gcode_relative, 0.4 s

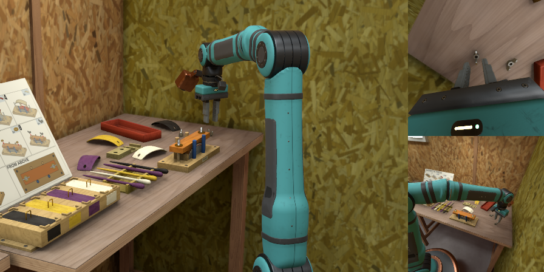R 344 -568 62, 0 0 -100, 71 70 0, 28. Camera 78 1524 590, 13 -95 -27, -99 -14 3

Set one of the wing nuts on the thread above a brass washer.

G91 G1 X0.9 Y0.2 Z-8.3
